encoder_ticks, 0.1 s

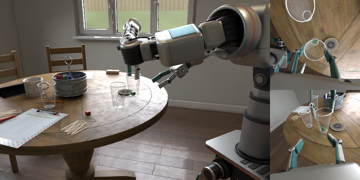R joints 81 -4 -105 89 -156 29 -133, 475 310 106, 23 83 -50, 96 -26 0, 100. L joints 70 55 -56 94 127 -133 -8, 567 417 146, -2 -1 -100, 100 -1 -2, 79. Torso joints 256. Camera -525 1022 481, 82 -47 -32, -49 -87 -1
2974,2006,857,3056,275,2377,531,100,2839,2674,1413,3116,3488,540,1952,79,256

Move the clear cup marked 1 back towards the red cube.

2977,2008,856,3058,278,2375,531,100,2838,2667,1451,2995,3446,533,1830,76,256
